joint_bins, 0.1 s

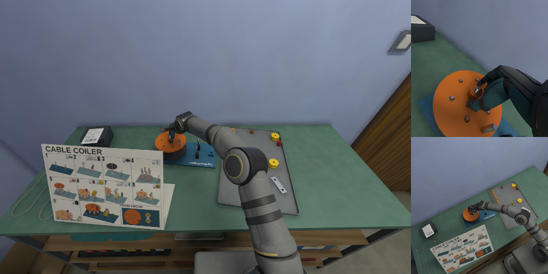R joints -9 57 33 56 -30 32 32, 638 317 109, -5 33 -94, 98 20 2, 25, tips 13 13 105, 12 65 106, 6 36 62. Torso joints 517. Base. Camera 23 158 675, 74 -1 -68, -2 -100 0

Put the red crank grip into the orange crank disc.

129 125 129 129 129 130 129 81 128 128 128 128 128 128 128 128 128 128 128 128 128
